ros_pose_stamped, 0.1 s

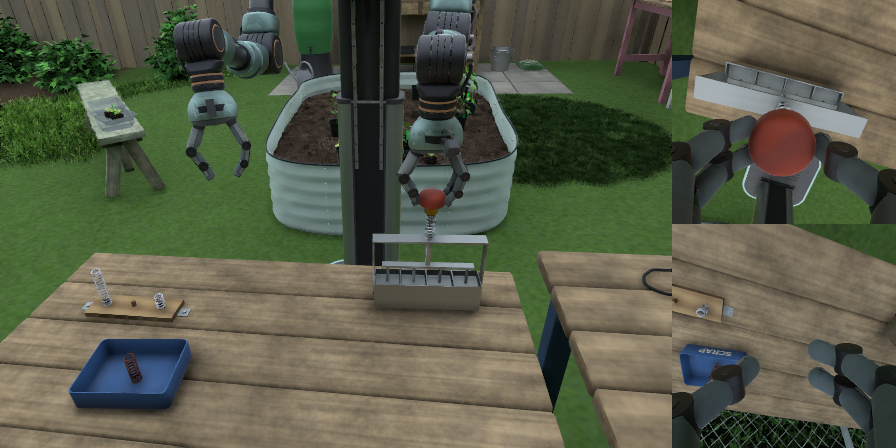R 584 -201 268, 24 12 -96, -39 92 2, 36, tips 0 -27 146, 12 26 146, -12 26 146. L 598 194 238, 1 0 -100, 28 -96 0, 37, tips 0 27 145, 12 -27 146, -12 -26 146. Base. Camera 1347 177 618, -84 -18 -50, -18 98 -4
right_pose: {position: {x: 0.5843, y: -0.2011, z: 0.2684}, orientation: {x: -0.196, y: 0.971, z: 0.034, w: 0.130}}
right_gripper: {position: 0.0357}
right_thumb: {thumb_x: 0.0000, thumb_y: -0.0270, thumb_z: 0.1458}
right_index: {index_x: 0.0115, index_y: 0.0258, index_z: 0.1465}
right_middle: {middle_x: -0.0115, middle_y: 0.0258, middle_z: 0.1463}
left_pose: {position: {x: 0.5978, y: 0.1935, z: 0.2383}, orientation: {x: 0.990, y: 0.144, z: 0.003, w: 0.000}}
left_gripper: {position: 0.0369}
left_thumb: {thumb_x: 0.0000, thumb_y: 0.0272, thumb_z: 0.1447}
left_index: {index_x: 0.0115, index_y: -0.0270, index_z: 0.1461}
left_middle: {middle_x: -0.0115, middle_y: -0.0264, middle_z: 0.1460}
base: {forward: 0.0000, left: 0.0000, turn_left: 0.000}

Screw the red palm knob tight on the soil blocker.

right_pose: {position: {x: 0.5854, y: -0.2006, z: 0.2682}, orientation: {x: -0.196, y: 0.971, z: 0.034, w: 0.129}}
right_gripper: {position: 0.0361}
right_thumb: {thumb_x: 0.0000, thumb_y: -0.0276, thumb_z: 0.1457}
right_index: {index_x: 0.0115, index_y: 0.0256, index_z: 0.1464}
right_middle: {middle_x: -0.0115, middle_y: 0.0259, middle_z: 0.1463}
left_pose: {position: {x: 0.5971, y: 0.1942, z: 0.2303}, orientation: {x: 0.999, y: -0.040, z: 0.001, w: 0.002}}
left_gripper: {position: 0.0222}
left_thumb: {thumb_x: 0.0000, thumb_y: -0.0039, thumb_z: 0.1311}
left_index: {index_x: 0.0115, index_y: -0.0026, index_z: 0.1380}
left_middle: {middle_x: -0.0115, middle_y: -0.0027, middle_z: 0.1384}
